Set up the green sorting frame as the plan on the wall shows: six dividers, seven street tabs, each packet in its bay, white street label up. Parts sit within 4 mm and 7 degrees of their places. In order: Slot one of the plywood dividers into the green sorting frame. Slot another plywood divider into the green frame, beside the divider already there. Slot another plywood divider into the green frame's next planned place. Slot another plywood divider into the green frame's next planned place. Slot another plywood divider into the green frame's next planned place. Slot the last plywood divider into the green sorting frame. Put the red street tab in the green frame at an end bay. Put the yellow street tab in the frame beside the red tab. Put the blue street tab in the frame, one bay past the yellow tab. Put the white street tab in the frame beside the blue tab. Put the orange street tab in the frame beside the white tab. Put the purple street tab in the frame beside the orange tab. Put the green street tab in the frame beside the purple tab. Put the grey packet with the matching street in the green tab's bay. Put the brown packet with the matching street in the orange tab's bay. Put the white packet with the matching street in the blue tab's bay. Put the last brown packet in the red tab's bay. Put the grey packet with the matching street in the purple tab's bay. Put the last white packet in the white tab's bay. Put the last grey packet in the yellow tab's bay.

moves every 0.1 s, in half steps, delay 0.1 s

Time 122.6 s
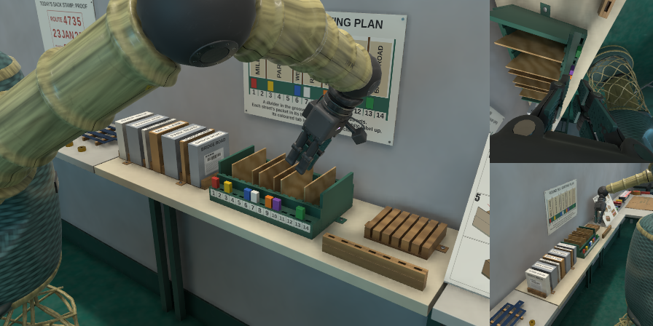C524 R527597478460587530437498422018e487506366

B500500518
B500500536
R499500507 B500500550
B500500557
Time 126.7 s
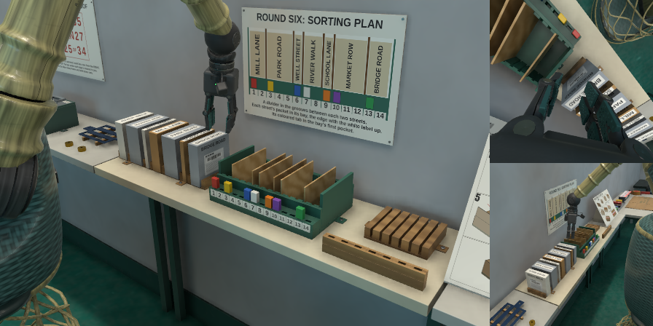C524 R478596542494599511405491529042e441459456

R463502520488536496500
R465506519490534498500
R470512517490530498500
R476516514490526498500e466508542
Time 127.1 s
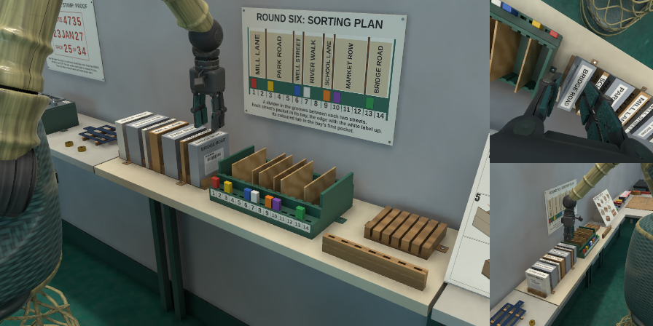C524 R470597546498600503416497554042e425459469

R484520509495516498500e495510524
R491522504498508501500e511508511
R496514500e518506501
R500504500500502500500e519502494
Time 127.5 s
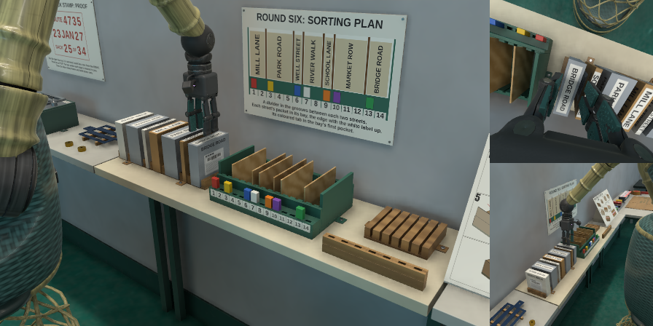C524 R467601548499600499422500563042e426461472

R500500500e513502495
hold
hold
hold
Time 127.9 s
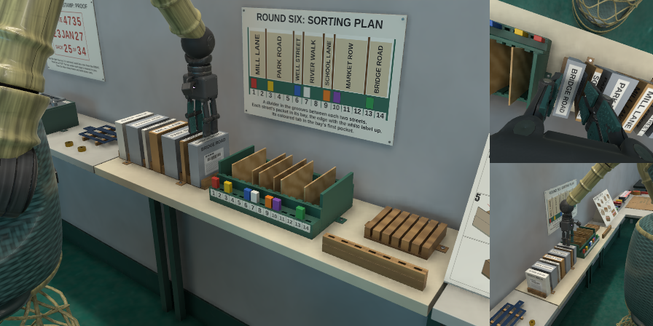C524 R467601548499600499423500563042e427461471

hold
R502506499
R503510501
R503514501
R503514501
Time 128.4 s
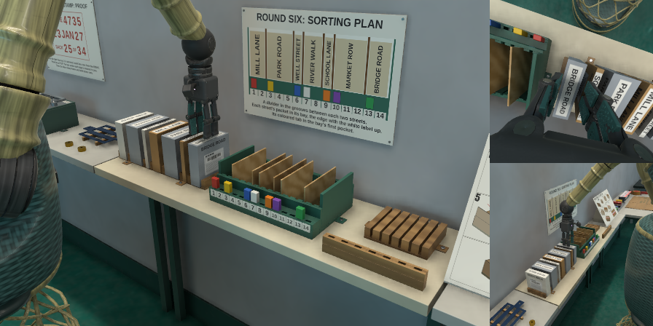C524 R468603548499600499423500563042e428461472

R502520499
R500526500
R500526500
R500520500
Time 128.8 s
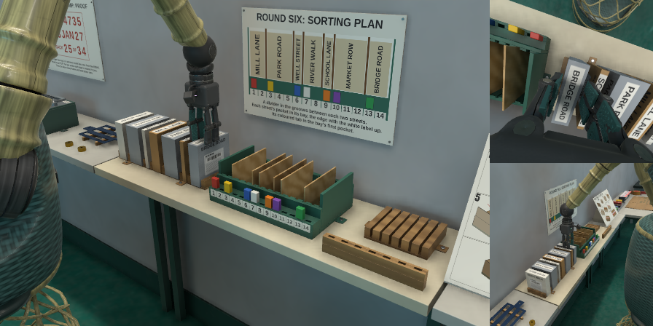C524 R468608548499600499423500563042e430463475

R500510500
hold
hold
R500500500500500500490
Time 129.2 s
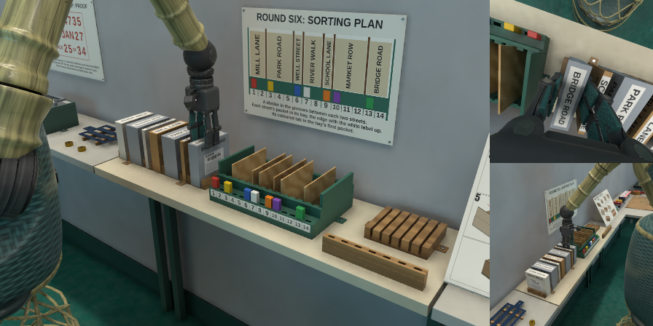C524 R468610548499600500423500563042e430464476

hold
hold
hold
R500498500
R500488500
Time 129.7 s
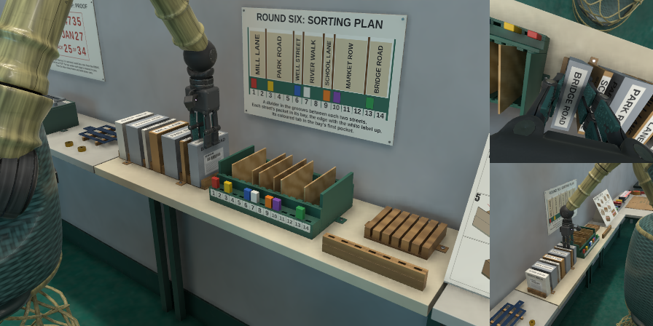C524 R468610548499600500423500563035e430464476

R500474500
R498452501
R502432499
R510416492
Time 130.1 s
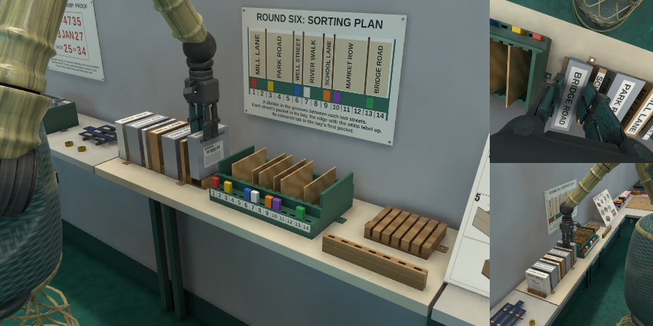C524 R468600548499600500423500563035e427460471

R523410482
R545424468
R564442456
R577466444
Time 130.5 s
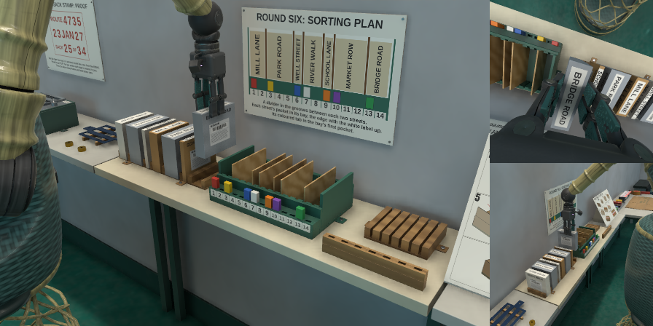C524 R475585543499600500423500563035e427456461

R582482438
R585494439
R585498439
R583500440
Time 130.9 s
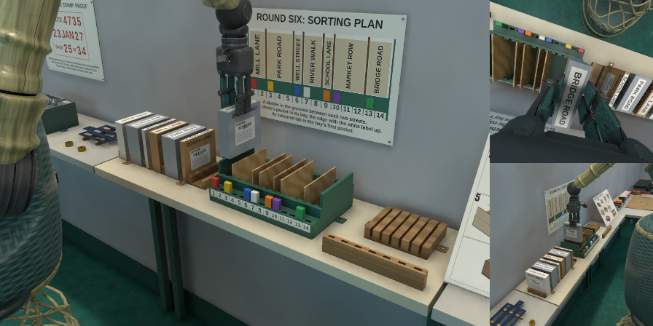C524 R496582528499600500423499563035e438456448

R583500440
R584500437
R584500437
R583498440
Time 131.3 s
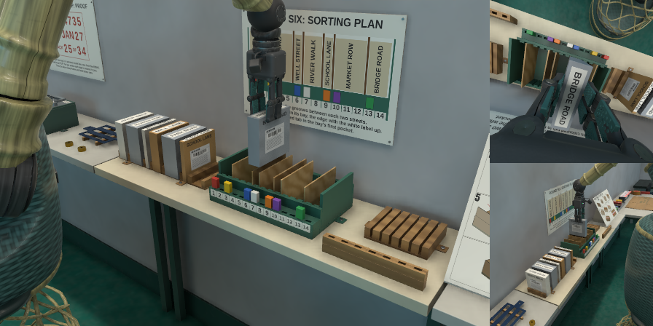C524 R514582514499600500423499563035e448458440

R585498439
R583500440
R581500440499500498500
R574500448
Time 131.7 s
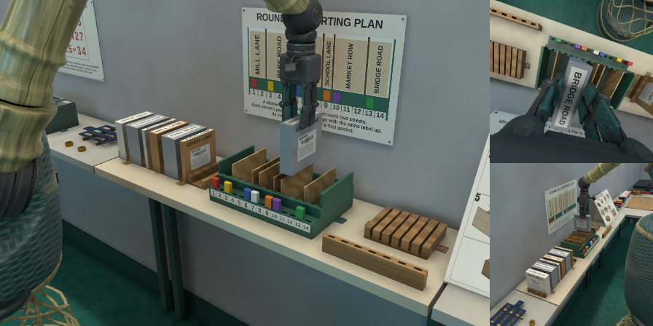C524 R532582501499600500423499563035e457461432

R561500455
R540504471
R522506484
R508502494
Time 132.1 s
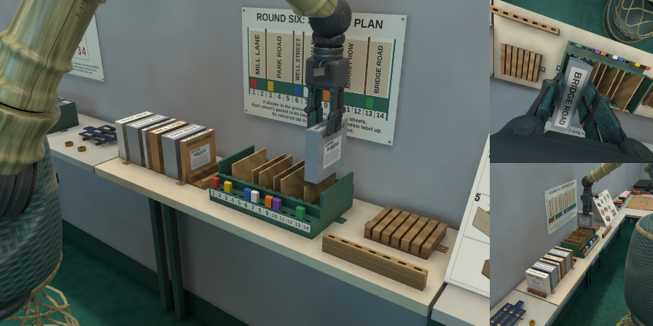C524 R542583494499600500423499563035e462464428

hold
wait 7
R499498503
hold
hold
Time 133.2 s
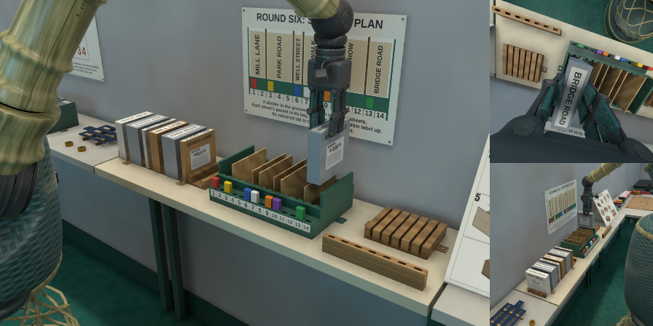C524 R543583494499600499423500563035e462464428

hold
R500500500
R501504497
R503508497501500502500
R505510496
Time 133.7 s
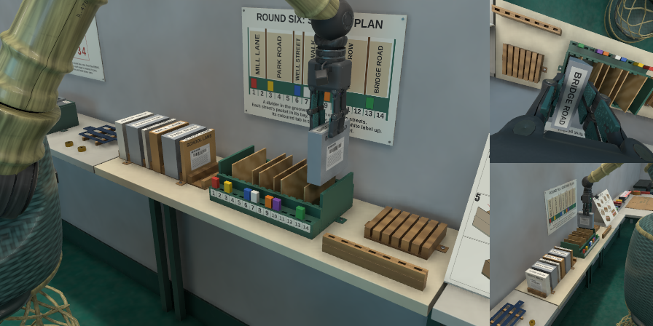C524 R543584493499600500423499563035e463465428

R504510498
R500510500
R498510501
R498508501e508504492
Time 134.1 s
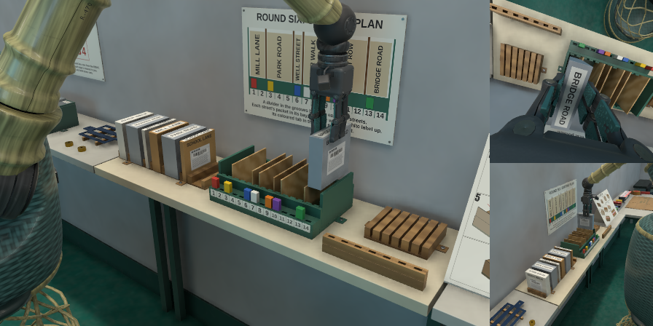C524 R543587493498600500423499563035e465466429

Re507504491
hold
hold
R498498501
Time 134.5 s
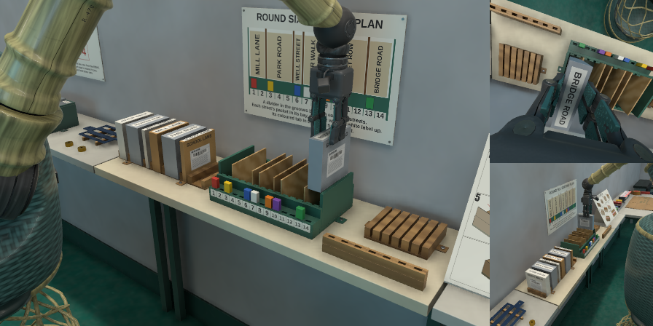C524 R543587493498600500423499563035e466466428

hold
hold
R500498500
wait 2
R500508500
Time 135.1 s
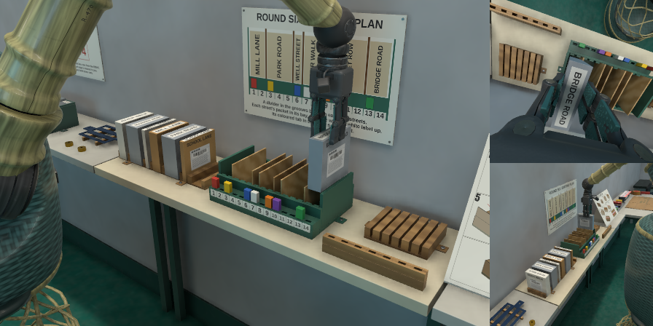C524 R543587493498600500423499563035e466466427

R498520501
R498538501
R500552500
R499562498
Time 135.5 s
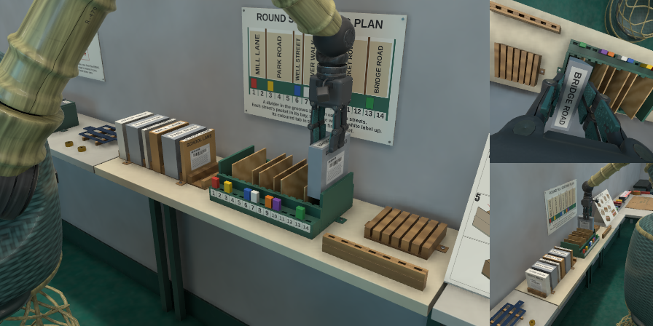C524 R543595493498600500423499563035e469469430

R499564498
R498554501
R498538501
R498524501
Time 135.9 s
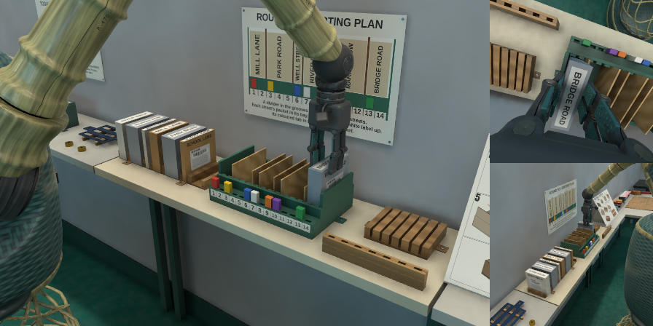C524 R543607493498600500423499563035e473473433

R500516500502500499510
R500508500500500500507
hold
hold
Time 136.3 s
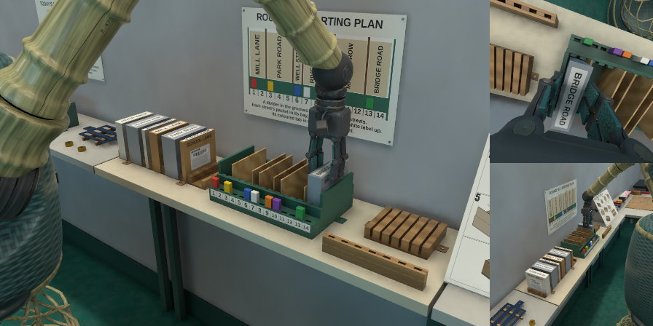C524 R543610493498600500423499563042e475474434

R497496499
R499488498
R500476500
R499466503
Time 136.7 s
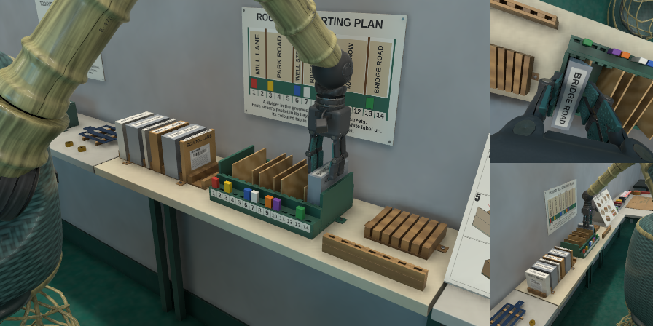C524 R543607493498600500423499563042e473472433

R493466505
R478478516
R462488529500500500478
R439494547
